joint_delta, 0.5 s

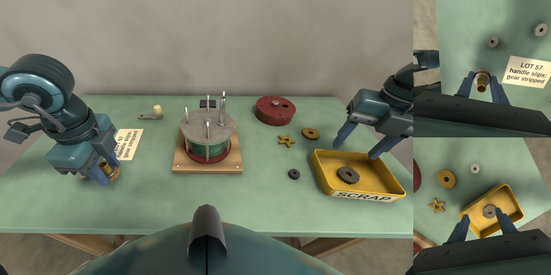R joints 120 77 -107 122 -78 97 -107, 354 -329 75, 0 0 -100, -47 -88 0, 58. L joints 117 62 -109 135 -78 84 -23, 315 217 38, 0 0 -100, 100 -7 0, 37. Torso joints 247. Base. Head 0 46. Camera 110 0 357, 70 0 -72, 0 -100 0

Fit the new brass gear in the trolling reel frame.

R461334463298506426982500 L627485568410667625462463 E500500
